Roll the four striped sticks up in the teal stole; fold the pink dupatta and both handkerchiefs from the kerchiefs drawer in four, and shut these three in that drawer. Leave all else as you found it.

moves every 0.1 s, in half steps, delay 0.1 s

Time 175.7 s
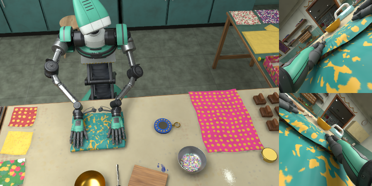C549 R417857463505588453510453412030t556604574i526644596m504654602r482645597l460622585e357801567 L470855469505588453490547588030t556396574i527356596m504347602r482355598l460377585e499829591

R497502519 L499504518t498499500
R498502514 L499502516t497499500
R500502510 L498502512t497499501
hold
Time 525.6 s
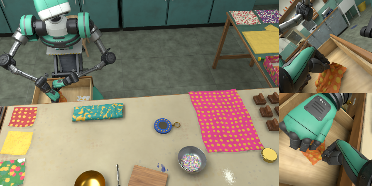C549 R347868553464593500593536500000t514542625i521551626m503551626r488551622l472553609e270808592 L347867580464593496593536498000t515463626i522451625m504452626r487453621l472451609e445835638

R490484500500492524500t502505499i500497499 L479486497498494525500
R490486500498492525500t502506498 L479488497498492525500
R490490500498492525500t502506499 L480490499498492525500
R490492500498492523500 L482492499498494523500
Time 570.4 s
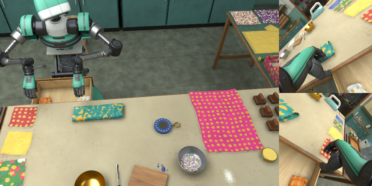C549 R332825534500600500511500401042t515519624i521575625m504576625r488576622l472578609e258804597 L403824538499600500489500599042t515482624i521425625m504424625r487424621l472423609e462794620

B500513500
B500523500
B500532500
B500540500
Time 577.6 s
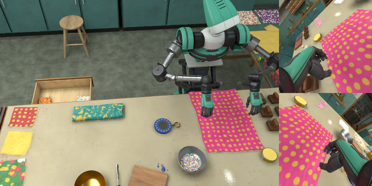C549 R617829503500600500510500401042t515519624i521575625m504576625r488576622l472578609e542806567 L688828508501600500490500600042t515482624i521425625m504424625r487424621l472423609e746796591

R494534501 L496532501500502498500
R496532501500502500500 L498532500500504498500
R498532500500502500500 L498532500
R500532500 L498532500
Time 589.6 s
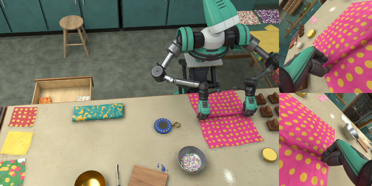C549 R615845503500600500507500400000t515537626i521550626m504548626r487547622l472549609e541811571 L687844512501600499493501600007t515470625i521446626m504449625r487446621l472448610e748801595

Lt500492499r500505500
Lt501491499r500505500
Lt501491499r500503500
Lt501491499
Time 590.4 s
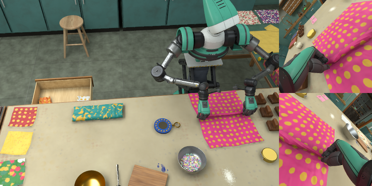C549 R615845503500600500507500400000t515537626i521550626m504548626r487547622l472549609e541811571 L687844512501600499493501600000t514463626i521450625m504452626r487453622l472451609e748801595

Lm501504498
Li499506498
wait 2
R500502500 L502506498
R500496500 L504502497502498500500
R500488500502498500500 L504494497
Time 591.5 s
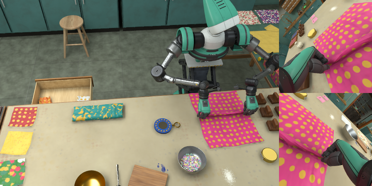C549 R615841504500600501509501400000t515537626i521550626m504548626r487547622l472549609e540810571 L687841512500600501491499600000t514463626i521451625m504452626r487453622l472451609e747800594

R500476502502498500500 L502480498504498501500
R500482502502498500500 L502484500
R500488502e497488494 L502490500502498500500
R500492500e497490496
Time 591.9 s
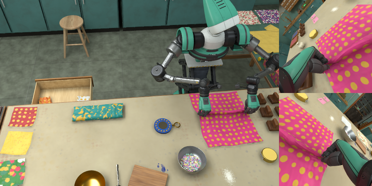C549 R615836504500600503511503401000t515537626i521550626m504548626r487547622l472549609e541808569 L687837512500600503490497599000t514463626i521451625m504452626r487453622l472451609e747799593

L500498500
hold
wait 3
R498502500
hold
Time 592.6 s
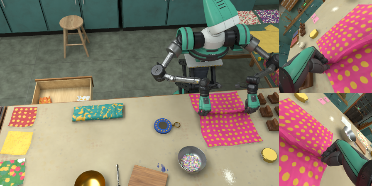C549 R615835504500600503511503401000t515537626i521550626m504548626r487547622l472549609e541807569 L687836512500600504489496599000t514463626i521451625m504452626r487453622l472451609e747799593

R498500500
hold
hold
R500492500 L500494500
R500484500502500500500 L500484500502500502500
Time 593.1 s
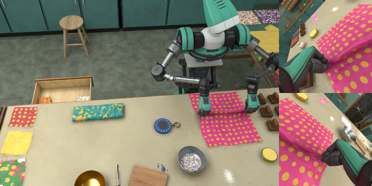C549 R615835504500600503511503401000t515537626i521550626m504548626r487547622l472549609e540807569 L687836512500600504489496599000t514463626i521451625m504452626r487453622l472451609e747799593

R500474502504500501500 L500474500504500501500
R498466502506500501500 L500466502506500501500
R499456504508500501500 L499456504508500501500e498476488
R499448506508500501500 L499446506508500501500
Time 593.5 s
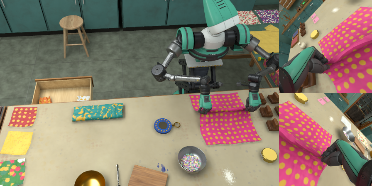C549 R614829505499600507511507401000t515537626i521550626m504548625r487547622l472549609e541805567 L687830512499600507489493599000t514463626i521451625m504452626r487453622l472451609e746797591

R499442508511500502500 L500442510510500500500
R500440510511500502500 L500442512510500500500
R498442512511500502500 L500440512510500500500
R496442515512500502500 L499442516512500502500
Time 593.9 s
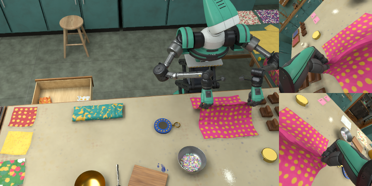C549 R614817507498599514510514402000t515537626i521550626m504548625r487547622l472549609e544800563 L687818514499599514489486598000t514463626i521451625m504452626r487453622l472451609e745792588

R497444519512498502500e504458485 L497444521512500502500
R498444523510500500500e492442489 L498446525512500500500
R496446527510500500500e489438494 L496446527510500500500
R495450531512500502500e489440496 L495448531512500502500
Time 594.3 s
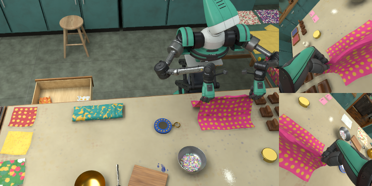C549 R614805511498597522511522403000t515537626i521550626m504548625r487547622l472549609e545792560 L686805519498597523489477597000t514463626i521451625m504452626r487453622l472451609e744787585

R493452533512500502500e490442500 L495450533512500502500e502460498
R495454535514500502500e490444504 L497454535514500502500e509444505
R496454539514500502500e491444506 L498454539514500500500e507442509
R494458541514500502500e489448508 L497458543514500502500e508448513
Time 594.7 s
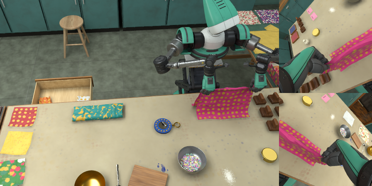C549 R613794519496595532510532406000t515537626i521551626m504547625r487547622l472549609e543779560 L685795527496595532489468594000t514463626i521451625m504452626r487453622l472451609e744778585

R493460544514500502500e490450512 L495460545514500502500e511448517
R493464546514500502500e488452514 L495466545514500502500e506454515
R493470548514500502500e486454516 L493470548514500502500e507456519
R492478552514500502500e485458519 L494478554514500502500e510458523
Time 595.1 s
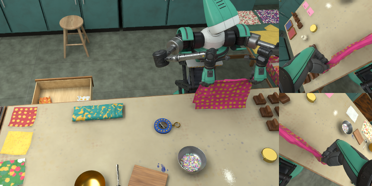C549 R612786529495591541510542410000t515538626i521551626m504547625r487547622l472549609e541768563 L684787537495591541490458590000t514463625i521450625m504452626r487453622l472451609e745767588

R493484556514500502500e492478511 L495484556514500502500e511460529
R493490556514500502500e481466523 L493490558514500502500e510472527
R493496556512500502500e478462530 L495494556512500502500e512482522
R492496554511500502500e480470527 L494496554510500500500e509482521
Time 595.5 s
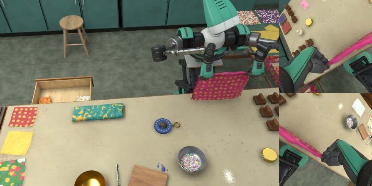C549 R610783542494586551509551414000t515538626i521551626m504547625r487547622l472549609e537760567 L683784550494586551490449586000t515462625i521450625m504452626r487453622l472451609e748759593

R493500546510500500500e485482519 L495498547510500500500e507490519
R493498535508500501500e488492514 L496498537508500501500e506496511
R496500525506500501500e493498507 L498500525506500501500
R499500516 L499500516
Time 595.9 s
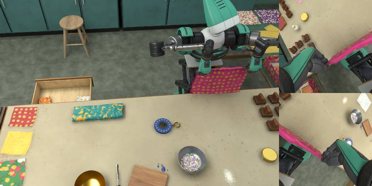C549 R609783551494583556509556418000t515538626i521551626m504547625r487547622l472549609e534756572 L682783560494583556491444582000t515462625i521450625m504452626r487453622l472451609e750757597

R499500508 L500500510
hold
hold
hold
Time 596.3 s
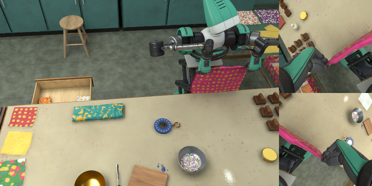C549 R609783553494582557509557418000t515538626i521551626m504547625r487547622l472549609e533756572 L682783561494582556491443582000t515462625i521450625m504452626r487453622l472451609e750757598

hold
hold
hold
hold
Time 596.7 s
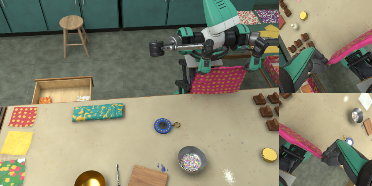C549 R609783553494582557509557418000t515538626i521551626m504547625r487547622l472549609e533756572 L682783561494582557491443582000t515462625i521450625m504452626r487453622l472451609e750757598

hold
hold
hold
hold
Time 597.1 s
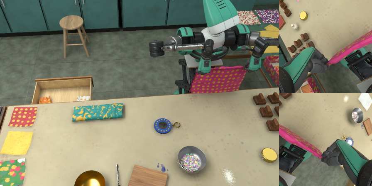C549 R609783553494582557509557418000t515538626i521551626m504547625r487547622l472549609e533756572 L682784561494582557491443582000t515462625i521450625m504452626r487453622l472451609e750757598

hold
hold
hold
hold
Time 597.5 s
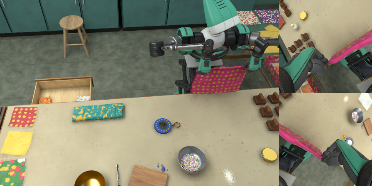C549 R609783553494582557509557418000t515538626i521551626m504547625r487547622l472549609e533756572 L682784561494582557491443582000t515462625i521450625m504452626r487453622l472451609e750757598

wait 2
R500502498 L499502496
R501506492502500500500 L500506490502500500500
R501512484 L503512483
R502516475 L504516477
R503522469502500500500 L504522471502500502500
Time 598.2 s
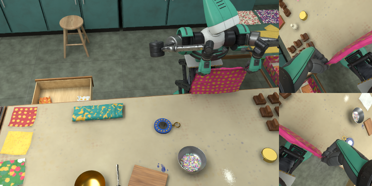C549 R609784551494581558509558419000t515538626i521551626m504547625r487547622l472549609e534756571 L682785559494582557491442581000t515462625i521450625m504452626r487453622l472451609e750758597

R505526465 L505526467
R504530463502500502500 L506530463502500500500
R504530463 L504532461502500500500
R504530461502500500500 L504532461502500500500
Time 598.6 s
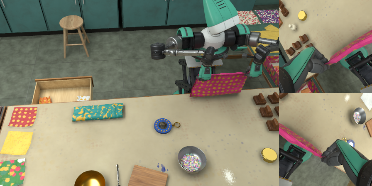C549 R610790544493580559509559420000t515538626i521551626m504547625r487547622l472549609e536759568 L683790552494581559491441580000t515462625i521450625m504452626r487453622l472451609e749760594

R504530461 L506530463
R504532463 L506532463502500500500
R505532465502500500500 L504534463e490506485
R504532463 L504532463500500502500
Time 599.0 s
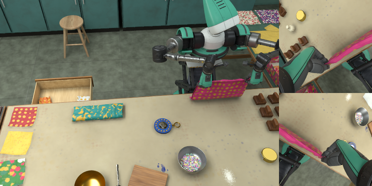C549 R611797535493580560509560421000t515538626i521551626m504547625r487547622l472549609e539761565 L684797544494579560491439579000t515462625i521450625m504452626r487453622l472451609e746763590

R504532463 L505532465500500502500
R505534465500500500500 L505534465
R505534465 L505534465
R505532465e515506490 L505534465
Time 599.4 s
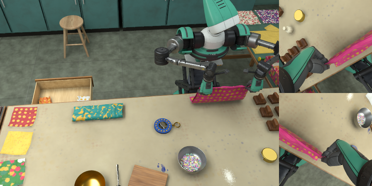C549 R612804527493579561509562422000t515538626i521551626m504547625r487547622l472549609e542764562 L684805535493579561492438578000t515462625i521450625m504452626r487453622l472451609e744765586

R505532465e517502489 L505534465
R503534465 L505534465
R505534465 L505536467
R505534467 L505536467
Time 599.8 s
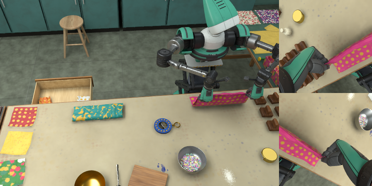C549 R613811519493579561509562422000t515538626i521551626m504547625r487547622l472549609e546766560 L685812528493579561492438578000t515462625i521450625m504452626r487453622l472451609e741768583

R505534467 L505534467e483506484
R503536465 L505534467
R503534465 L505534465
R503534465498500500500 L505536465498500498500
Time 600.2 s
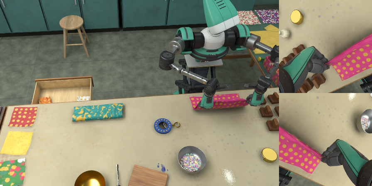C549 R614819512493579561509562422000t515538626i521551626m504547625r487547622l472549609e550769557 L686820520493579561491438578000t515462625i521450625m504452626r487453622l472451609e737770579

R505532465496500501500 L503534465496500499500
R505534467494502499500 L505534467494500499500
R505532467494500499500 L505534467494500499500
R505532465492500499500 L505532465492500499500
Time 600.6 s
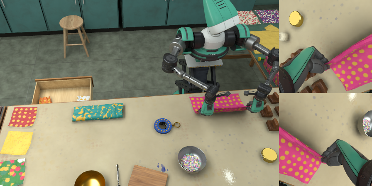C549 R615827504493580560509560421000t515538626i521551626m504547625r487547622l472549609e555772554 L687828512494580559491440580000t515462625i521450625m504452626r487453622l472451609e733774576

R505532465492500499500 L505532465492500499500
R505532465489500498500 L503534467490500500500
R505532465488500498500 L503534467488500498500
R503530465486500498500 L505532467486500498500
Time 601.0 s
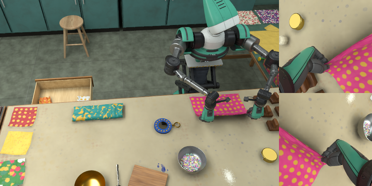C549 R615834496494583555509555417000t515538626i521551626m504547625r487547622l472549609e559775553 L688835504494583555491445583000t515462625i521450625m504452626r487453622l472451609e729777573

R503528467482500499500 L505528467484500499500
R505524469481500497500e498502500 L505518467482500499500e498500500
R504518471481500497500 L504508471481500497500
R502512477484500499500 L502502477482500499500
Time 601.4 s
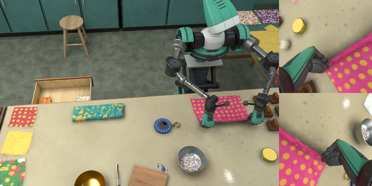C549 R616841488495589545510545411000t515538626i521551626m504547625r487547622l472549609e560778552 L689842496495589545491455589000t515462625i521450625m504452626r487453622l472451609e727780572

R502508486486500498500 L501500484486500498500
R501504492489502498500 L502498489490500500500
R499502494494502499500 L501498494494500499500
hold
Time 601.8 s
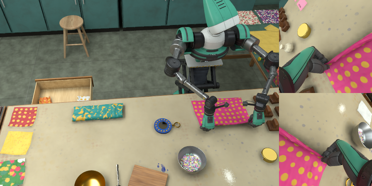C549 R617843484496593535510535407000t515538626i521551626m504547625r487547622l472549609e559778553 L689842492496593535490464593000t515462625i521450625m504452626r487453622l472451609e728779573

L500500500498500500500
hold
hold
L500498500
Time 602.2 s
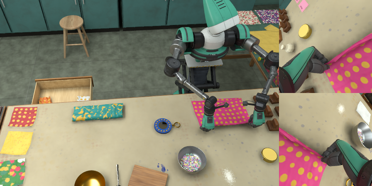C549 R617843483496594534510535407000t515538626i521551626m504547625r487547622l472549609e559778553 L689842491496594534490466594000t515462625i521450625m504452626r487453622l472451609e729779573

R500500500
Rt501514496i499495498m500498499r500502500l500501500 Lt501487496i500504498m500502498r500498500l500498501
R500498500498500498500t500504498i500503500m499507500r500508500l498508501 Lt501497498i500494501m500494499r500492500l499493501
R500498498496500499500t500494499i500512500m500510499r499520502l499515501 L500500498496500499500t501507499i500487501m500482502r499481502l499485501
R499498496494500499500t500490499i500511499m500515500r500514500l500516500 L499498496494500499500t501510499i500487500m500486500r500486501l500482500
R501498496492500499500t500489499i500514499m500513500 L501498494492500499500t500511500i500486500m500489500r501492499l501489499
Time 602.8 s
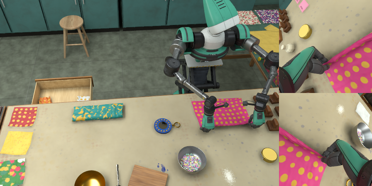C549 R617843483497594533510533406001t515538625i521554627m504553625r487556622l471557610e558778553 L689842491497594533490467594002t515463624i521446627m504445626r487444622l471444610e729779573

R501498494492500499500t500494500i500508500r501504499l501506499 L501498494492500499500t500506500i500492499m500495499r501496499l501494499
R501498494490500500500 L501500494490500500500t500502500
R501498494488500500500l501501500 L501500492488500498500
R501498492486500498500 L502500489488498498500
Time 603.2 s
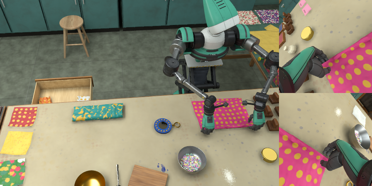C549 R617843482497596527510527404024t515527625i521566626m504566625r488566622l472569609e557778553 L690842489497596526490473596024t515473624i521434625m504434626r488434622l472431609e731779574

R500498490488500498500 L502498489488500498500
R500500490488500498500 L502498489488500498500
R502500488488500498500 L500500486486500498500
R504498485488500498500 L501500484486500500500
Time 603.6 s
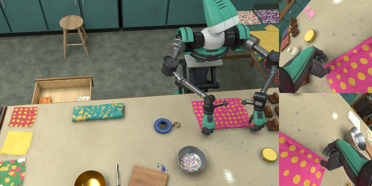C549 R617843479498598517511517402024t515527625i521566626m504566625r488567622l472569609e555778554 L690842487499598517489483598025t515473624i521433625m504433626r488434622l472431609e732779575

R503498481488500498500 L503498481488500500500
R503498479488500498500 L502498477488500498500
R503500479488500500500 L500500478488500498500
R501500482490500500500 L501500480490500500500
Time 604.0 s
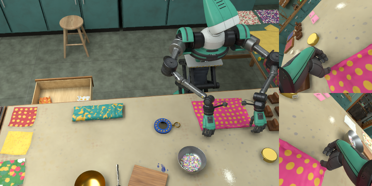C549 R618843475500600508511508401024t515527625i521566626m504566625r488567622l472569609e555779554 L691842482499600507489493599025t515473624i521433625m504433626r488434622l472431609e732780575

R501500484492500499500 L503500483492500499500
R502498486494500499500 L502500488494500499500
R502498489494500499500 L502500489496500499500
R501498494 L501498494
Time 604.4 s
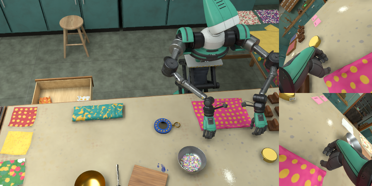C549 R618843471500600502511502401024t515527625i521566626m504566625r488567622l472569609e556780554 L691842478500600501489499599025t515473624i521433625m504433626r488434622l472431609e731781575

L500498498498500500500
hold
hold
hold
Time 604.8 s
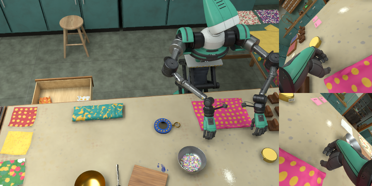C549 R618843470500600500511500401024t515527625i521566626m504566625r488567622l472569609e556780554 L691842477500600500489500599025t515473624i521433625m504433626r488434622l472431609e731781575

hold
L500498502
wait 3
R500486502500496500500t500495500i500505500m500505501r500505500l500505500e496488501 L501486504500502500500t500505500i500495500m500495500r500494500l500495500e502486502
R499472504500492500500t500490500i500511500m500511501r500510500l500511500e490482504 L497472509500508500500t500511500i500489500m500489500r500490500l501490500
R500462510500484500500t500490500m500510500r500510500e483482507 L495460517500516500500r500490500
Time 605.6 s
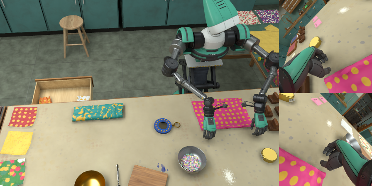C549 R618842470500600500512500401026t515526625i521567626m504567625r488568622l472570609e555779554 L691841477500600500490500599027t515474624i521432625m504432626r488432622l472430609e732780575

R501460516500476500500 L491458530500522500500l500494500
R503462520500472500500 L486462541500526500500i500499500
R506470523500470500500 L484468549500530500500l500499500
R508478525500468500500 L482476553502532500500
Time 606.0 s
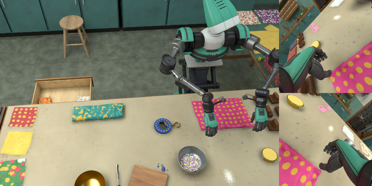C549 R619834473500600500527500404045t515517625i521577626m504577625r488578622l472579609e551776556 L689833483500600499505501600046t515484624i521423625m504423626r488423622l472420609e737777579

R510482525500468500500 L482482555502532502500
R512488524502470500500 L480486554500532502500
R512492524502470500500 L480490554500530502500e527494530
R514494522500468498500 L480496552502530500500
